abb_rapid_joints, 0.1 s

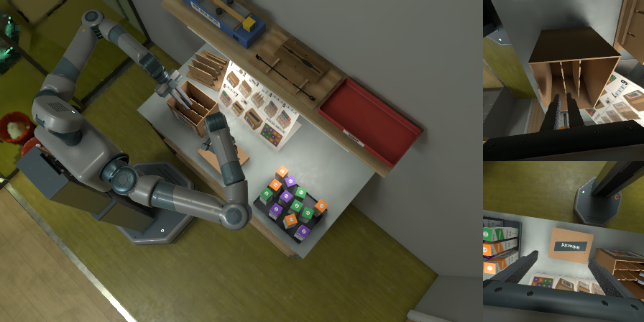R joints 96 69 -79 128 -78 102 -120, 443 -361 258, 0 0 -100, 0 100 0, 128. L joints 85 30 -89 122 81 -54 10, 495 -72 186, 4 -61 -79, 99 11 -3, 16. Torso joints 754. Base. Camera 181 -809 1723, 17 22 -96, 67 -74 -5
T_ROB_R: MoveAbsJ [96.1,69.4,-79.0,128.4,-77.9,101.7,-119.6], vmax, fine, tool0;
T_ROB_R: g_MoveTo 128.0;
T_ROB_L: MoveAbsJ [85.2,29.7,-88.7,121.6,81.3,-53.8,10.0], vmax, fine, tool0;
T_ROB_L: g_MoveTo 16.1;
Set_torso [753.8];
Set_base [0.0,0.0,0.0];

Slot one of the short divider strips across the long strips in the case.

T_ROB_R: MoveAbsJ [96.5,69.4,-79.2,128.3,-77.7,101.7,-119.6], vmax, fine, tool0;
T_ROB_L: MoveAbsJ [93.0,29.1,-87.6,119.8,91.0,-60.4,8.7], vmax, fine, tool0;
Set_torso [752.2];
